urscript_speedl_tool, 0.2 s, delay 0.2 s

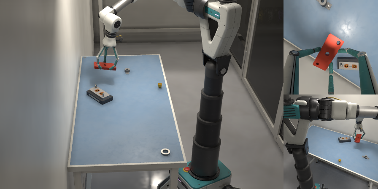R -202 1142 2197, -18 98 4, 16 7 -99, 63, tips 0 -45 199, 29 18 199, -29 18 198. Base. Camera 2113, 1 52 85, 100 -1 0

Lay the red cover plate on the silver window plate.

speedl(in_tool([-0.027, 0.043, -0.016, 0.06, -0.09, -0.73]), a=5)
rq_move(186)
set_thumb([0.000, 0.000, 0.000])
set_index([0.000, 0.000, 0.000])
set_middle([0.000, 0.000, 0.000])
set_base([0.000, 0.000, 0.00])
